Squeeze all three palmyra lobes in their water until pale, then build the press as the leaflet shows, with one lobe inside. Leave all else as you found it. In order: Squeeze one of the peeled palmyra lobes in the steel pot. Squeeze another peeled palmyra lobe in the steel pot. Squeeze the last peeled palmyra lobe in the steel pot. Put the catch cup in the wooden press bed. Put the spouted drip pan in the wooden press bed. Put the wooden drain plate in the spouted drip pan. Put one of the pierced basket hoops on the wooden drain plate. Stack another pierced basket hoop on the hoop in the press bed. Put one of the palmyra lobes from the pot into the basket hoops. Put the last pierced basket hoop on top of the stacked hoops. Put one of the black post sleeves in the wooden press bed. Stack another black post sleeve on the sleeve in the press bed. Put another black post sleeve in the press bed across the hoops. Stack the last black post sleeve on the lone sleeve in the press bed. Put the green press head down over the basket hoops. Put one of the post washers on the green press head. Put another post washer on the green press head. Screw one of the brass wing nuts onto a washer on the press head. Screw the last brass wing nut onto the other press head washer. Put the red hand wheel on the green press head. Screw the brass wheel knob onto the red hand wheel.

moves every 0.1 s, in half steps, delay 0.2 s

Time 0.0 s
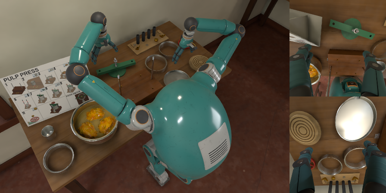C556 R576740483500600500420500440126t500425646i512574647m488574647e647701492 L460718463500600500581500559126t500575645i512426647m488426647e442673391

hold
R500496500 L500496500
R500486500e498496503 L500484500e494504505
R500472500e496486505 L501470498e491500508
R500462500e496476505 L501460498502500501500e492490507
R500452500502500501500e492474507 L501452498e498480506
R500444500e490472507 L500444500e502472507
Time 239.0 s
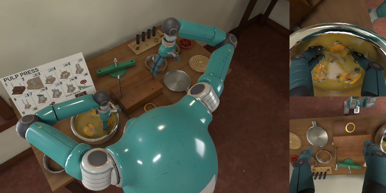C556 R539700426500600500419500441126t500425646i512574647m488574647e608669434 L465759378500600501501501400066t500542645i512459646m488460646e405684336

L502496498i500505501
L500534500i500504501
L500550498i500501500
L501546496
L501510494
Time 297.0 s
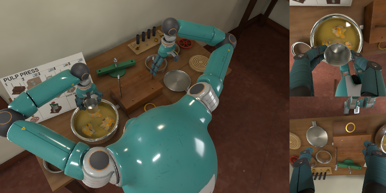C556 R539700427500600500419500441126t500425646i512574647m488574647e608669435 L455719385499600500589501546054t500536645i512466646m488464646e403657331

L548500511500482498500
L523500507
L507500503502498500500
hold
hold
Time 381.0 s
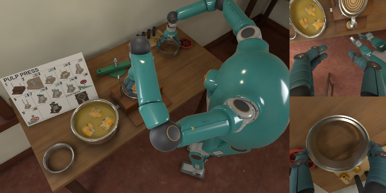C556 R558759529500600500401500486126t500419642i512581643m488581643e629676529 L508682379500600500591500541054t500536646i512465647m488465647e527647310

R426418477500460500500
R420418476500456500500e430478477
R419418474500454500500
R419426461500450500500
R420442444500446500500
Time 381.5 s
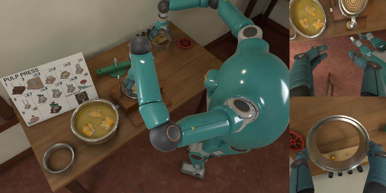C556 R538737523500600500412499452126t500419642i512581643m488581643e613671524 L508682379500600501591500541054t500536646i512465647m488465647e527647310

R424460425500446500500
R430478411500448500500
R437492403500448500500e432498451
R440498401501448502500e434498447
R441500398501446502500e436502442
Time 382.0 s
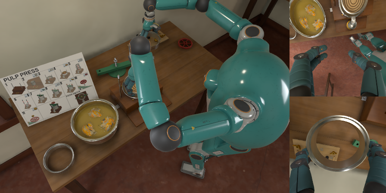C556 R518728502500600499446500416126t500419642i512581643m488581643e593670512 L508682379500600500591500541054t500536646i512465647m488465647e527647310

R441498398499446503500e435504433
R449502396498448501500e440504430
R456498392500450500500e448500431
R472502392500448500500e456502437
R485500391500444500500e468502447
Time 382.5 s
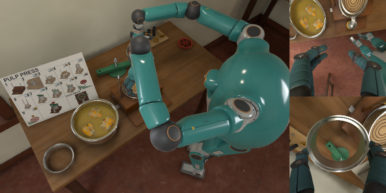C556 R504728475500600500492500400126t500419642i512581643m488581643e576670495 L508682379500600500591500541054t500536646i512465647m488465647e527647310

R495494388499442503500e475496452
R506502387498444501500e476502454
R506498396498450501500e479500454
R506498408500456500500t500525508i500483506e480500456
R504500429500466500500e484500463
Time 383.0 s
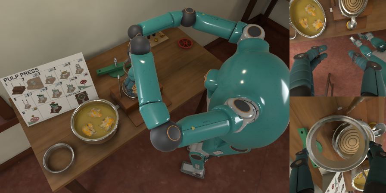C556 R503728445500600500542500409126t500419642i512581643m488581643e569670481 L508682379500600501591500541054t500536646i512465647m488465647e527647310

R503500452500478500500
R501496477498490501500
hold
R501500502500500500500
hold
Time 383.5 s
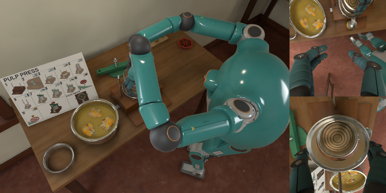C556 R504728434500600500558499419126t500420642i512581643m488581642e566671475 L508682379500600501591500541054t500536646i512465647m488465647e527647310

hold
hold
R500516500
R498530501
R498534501
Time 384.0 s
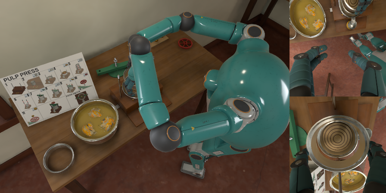C556 R504729434500600500558500419126t500420642i512581643m488581642e566671475 L508682379500600501591500541054t500536646i512465647m488465647e527647310

R499528503501500502500
R502524499
R500518500
R500512500
hold
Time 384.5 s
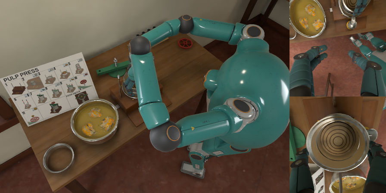C556 R504736434500600500559501419126t500420642i512581643m488581642e566675475 L508682379500600501591500541054t500536646i512465647m488465647e527647310

hold
hold
Rt500512505i500491504m500491504
Rt500499500i500500501m500500501
Rt500498499i500501499m500501499
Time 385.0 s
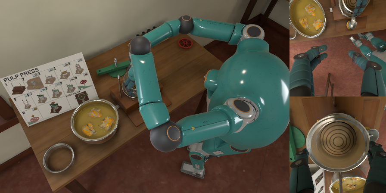C556 R504737434499600501558501419126t500420642i512581642m488581642e566675475 L508682379500600501591500541054t500536646i512465647m488465647e527647310

Rt500498498i500502498m500502498
R500500500t500497498i500503497m500503497
Rt500496496i500505496m500505496
Rt500496497i500504498m500503498
Ri500502499
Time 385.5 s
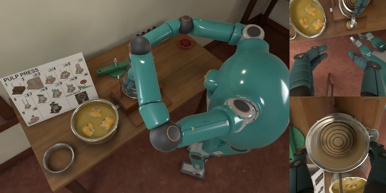C556 R504737434500600500558501419126t500415639i512585640m488585640e566676475 L508682379500600500591500541054t500536646i512465647m488465647e527647310

hold
hold
R500488500
R500470500
R500448500
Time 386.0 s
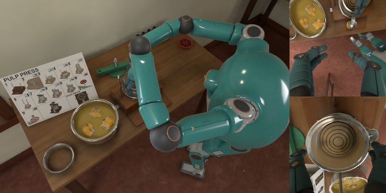C556 R504736434500600500559500419126t500412637i512587639m488587639e566675475 L508682379500600501591500541054t500536646i512465647m488465647e527647310

R500430500
R500422500e503452496
R500426500
R500438500
R500456500
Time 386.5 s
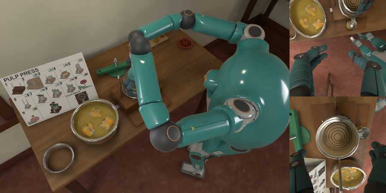C556 R504718434499600500558501419126t500412637i512587639m488587639e567665475 L508682379500600501591500541054t500536646i512465647m488465647e527647310

R500472500
R500488500
hold
hold
R520492519
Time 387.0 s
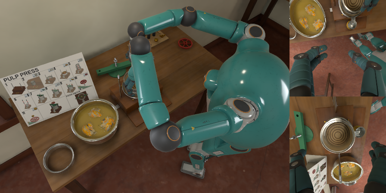C556 R504711434499600500558501419126t500412637i512587639m488587639e567662474 L508682379500600500591500541054t500536646i512465647m488465647e527647310

R539484542
R559474565
R574468580e555482600
R581464588499502498500e571478603
R585466590499502498500
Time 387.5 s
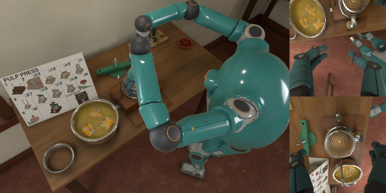C556 R515707446499600500558501419126t500412637i512587639m488587639e575660491 L508682379500600501591500541054t500536646i512465647m488465647e527647310

R584466588
R584466588499502498500
R584464589
R583466587e596482561
R577468581502502499500e592482550
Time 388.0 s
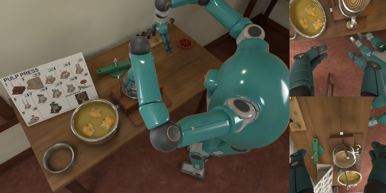C556 R538697470499600499557500418126t500412637i512587639m488587639e597656514 L508682379500600501591500541054t500536646i512465647m488465647e527647310

R569470571e583486538
R553480555e562492525
R536486540e545494516
R518492520
hold
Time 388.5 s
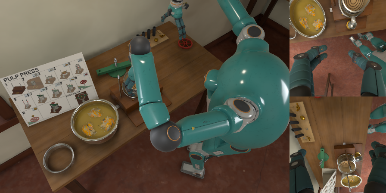C556 R554691487500600500556500417126t500412637i512587639m488587639e617653523 L508682379500600501591500541054t500536646i512465647m488465647e527647310

hold
hold
hold
hold
B501501499
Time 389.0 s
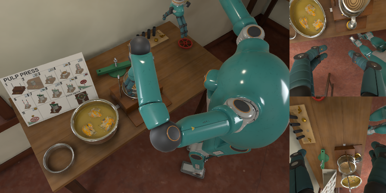C556 R555690488500600500556500417126t500412637i512587639m488587639e618653523 L508682379500600501591500541054t500536646i512465647m488465647e527647310

B502505496
B505511491
B508517485
B510523481
B512527477
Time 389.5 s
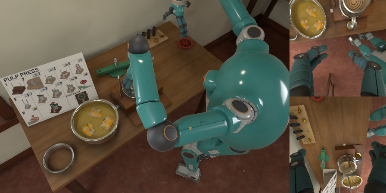C556 R554690487500600500554500416126t500412637i512587639m488587639e618653521 L505682379500600500592500539054t500536646i512465647m488465647e521647309

B514530474
B515533472
B516535471
B517535469
B517535469
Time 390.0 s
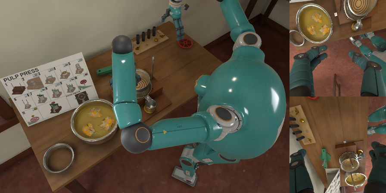C556 R550690482500600500545500411126t500412637i512587639m488587639e617653509 L490682380500600500595500530054t500536646i512465647m488465647e500647309

B516534470
B514532472
B513529475
B512525479
B509521483
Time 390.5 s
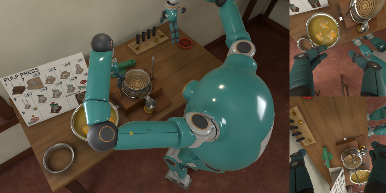C556 R545690478500600500536500407126t500412637i512587639m488587639e615653498 L474682382500600501598500519054t500536646i512465647m488465647e477647311

B507515487
B504510491
hold
hold
hold
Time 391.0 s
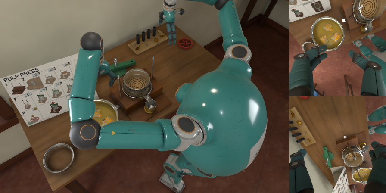C556 R543690476500600500531500405126t500412637i512587639m488587639e613653493 L468682384500600501599500515054t500536646i512465647m488465647e468647312

hold
hold
hold
L484518499503488497500t500508500i500492500m500492500
L466538500507472496500t500517500i500483500m500483500
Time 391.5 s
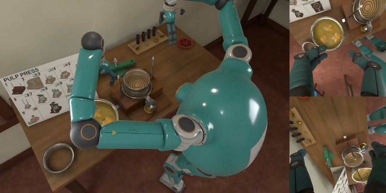C556 R543690476500600500532500405126t500412637i512587639m488587639e613653493 L469682384500600501599500515054t500536646i512465647m488465647e468647312

L446564500510458493500
L434584498511450492500
L434596498511444489500
L442596498511442486500
L449598497511442486500i500499500
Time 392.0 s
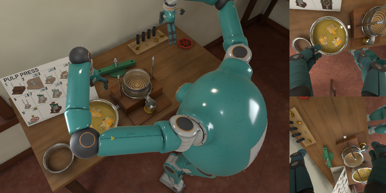C556 R543690476500600500532500405126t500412637i512587639m488587639e613653493 L455700384505599510585490551086t500552646i512449647m488449647e467655306

L453602498510444484500e499534482
L459598498509452486500e499528487
L463588500509460489500e497530492
L473570498506470492500
L482546499504478496500
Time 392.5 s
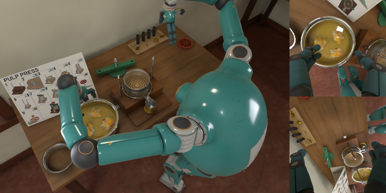C556 R543691476500600500532500405126t500412637i512587639m488587639e613653493 L443726384512597522550475583087t500553646i512448647m488449647e466665302

L492524500
L499510501500496500500
L500500503500500500500
hold
hold
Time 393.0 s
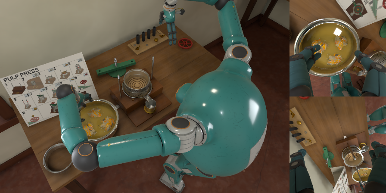C556 R543690476500600500532500405126t500412637i512587639m488587639e613653493 L441733384512596525541473587087t500553646i512448647m488449647e466667302

hold
hold
hold
hold
hold
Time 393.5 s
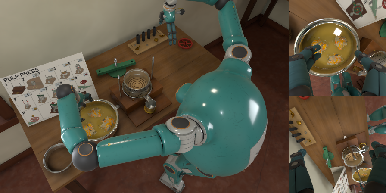C556 R543690476500600500532500405126t500412637i512587639m488587639e613653493 L441732384512596525541472587087t500553646i512448647m488449647e466667302

L507524499511498494500
L514550497523498489500
L523580497533496485500
L524592504537496483500
L523592517524496490500
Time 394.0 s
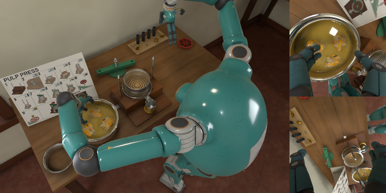C556 R543690476500600500532500405126t500412637i512587639m488587639e613653493 L444742384518590539537457583087t500553646i512448647m488449647e467672297

L518578530508498497500
L517564528
L514560520i500496500m500496500
L508550514i500494500
L504532513i500495499m500495499
